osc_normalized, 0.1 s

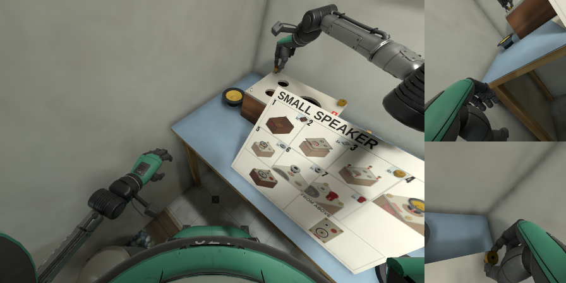R 736 -276 161, 0 -1 -100, 100 8 0, 11, tips 15 28 124, 15 61 125, 6 45 62, -10 42 56, -22 42 51. L 369 166 -6, 39 -15 -91, -84 35 -41, 46, tips 15 -17 124, 21 -77 125, 4 -77 125, -13 -77 121, -27 -79 109. Base. Head 0 50. Camera 122 -10 527, 56 1 -83, 0 -100 -1

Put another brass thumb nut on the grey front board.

[-0.002, 0.000, -0.001, 0.000, 0.000, 0.000, 1.00, 0.000, 0.000, 0.000, 0.000, 0.000, 0.000, 0.000, 0.000, 0.000, 0.000, 0.000, 0.000, 0.000, 0.000, 0.000, 0.000, 0.000, 0.000, 0.000, 0.000, 0.000, 0.04, 0.000, 0.000, 0.000, 0.000, 0.000, 0.000, 0.000, 0.000, 0.000, 0.000, 0.000, 0.000, 0.000, 0.000, 0.000, 0.000, 0.000, 0.000, 0.000, 0.000]
